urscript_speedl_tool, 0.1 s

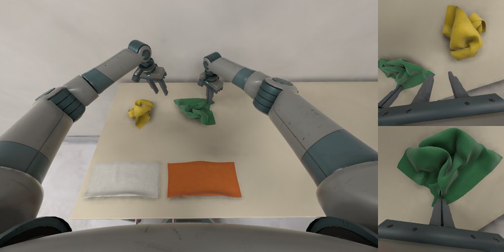R 121 675 655, 5 100 5, -64 -1 76, 3. L -150 592 636, 17 97 16, -93 11 34, 48. Base. Head 0 55. Camera 1490, 0 82 57, 100 0 0

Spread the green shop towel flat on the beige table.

speedl(in_tool([-0.001, -0.001, -0.020, -0.14, 0.01, -0.25]), a=5) # right
rq_move(255) # right
speedl(in_tool([-0.006, -0.019, 0.004, -0.12, 0.01, -0.16]), a=5) # left
rq_move(160) # left
set_base([0.000, 0.000, 0.00])
set_head([0.00, 0.00])
